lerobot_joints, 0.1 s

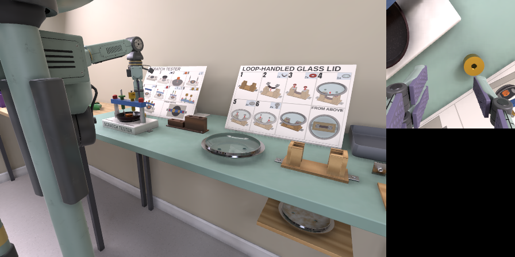R joints -56 110 84 69 72 102 36, 787 196 122, 0 -1 -100, 79 61 0, 54. Torso joints 613. Base. Camera -67 -413 274, 89 33 -31, 34 -94 -2
{"j1.pos": -56.3, "j2.pos": 110.3, "j3.pos": 83.8, "j4.pos": 69.1, "j5.pos": 72.5, "j6.pos": 102.5, "j7.pos": 36.5, "grip.pos": 45, "t1.pos": 612.6, "forward.pos": 0.0, "left.pos": 0.0, "turn_left.pos": 0.0}

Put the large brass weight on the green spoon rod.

{"j1.pos": -52.7, "j2.pos": 107.3, "j3.pos": 87.5, "j4.pos": 63.6, "j5.pos": 75.5, "j6.pos": 99.5, "j7.pos": 33.9, "grip.pos": 45, "t1.pos": 612.6, "forward.pos": -0.1, "left.pos": 0.0, "turn_left.pos": 0.0}
